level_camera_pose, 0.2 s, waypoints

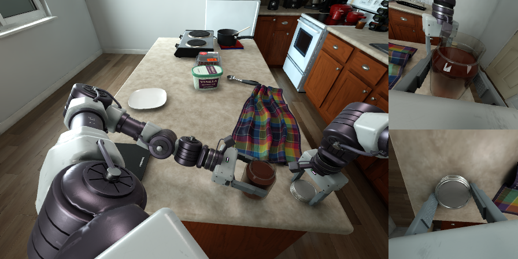R 348 530 286, -1 100 0, -26 0 97, 72. L 194 445 277, 94 18 -30, -30 0 -95, 82. Camera 1454, 0 68 73, 100 0 0
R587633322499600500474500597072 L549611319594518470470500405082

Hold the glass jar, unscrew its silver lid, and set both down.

R587633321499600500474500597063 L549611319594517470470500405072
